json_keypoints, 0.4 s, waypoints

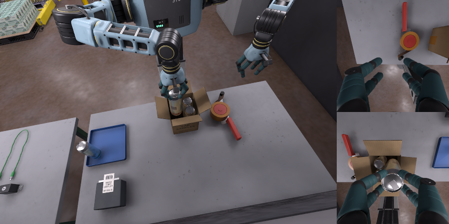R 451 -46 331, 0 -1 -100, 0 -100 1, 21, tips 20 -19 129, 19 19 130, -19 25 131, -19 -27 131. L 374 308 290, 0 0 -100, 0 -100 0, 43, tips 19 29 131, 19 -30 131, -19 -30 131, -19 30 131. Base. Camera 839 -77 817, -53 -1 -85, 16 98 -11
{"right": {"points": [451.1, -45.1, 451.1, 450.8, -25.2, 331.0, 450.9, -66.4, 331.2], "thumb": [19.8, -18.6, 129.4], "index": [18.6, 18.8, 130.0], "middle": [-18.6, 24.6, 130.7], "ring": [-18.6, -26.6, 130.7]}, "left": {"points": [374.6, 307.8, 410.5, 374.4, 276.1, 290.5, 374.3, 339.3, 290.5], "thumb": [18.6, 29.4, 130.7], "index": [18.6, -29.9, 131.2], "middle": [-18.6, -29.9, 131.2], "ring": [-18.6, 30.0, 131.2]}, "base": [0.0, 0.0, 0.000]}

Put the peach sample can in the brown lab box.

{"right": {"points": [449.7, -33.7, 358.2, 449.9, -27.1, 237.7, 450.0, -53.5, 239.2], "thumb": [17.9, 2.5, 120.4], "index": [20.6, -15.3, 110.0], "middle": [-16.6, -16.4, 106.6], "ring": [-16.6, 14.4, 107.7]}, "left": {"points": [374.4, 308.0, 410.4, 374.1, 276.5, 290.4, 374.1, 339.6, 290.4], "thumb": [18.6, 29.2, 131.3], "index": [18.6, -29.7, 131.4], "middle": [-18.6, -29.7, 131.4], "ring": [-18.6, 29.7, 131.4]}, "base": [0.0, -0.2, 0.000]}
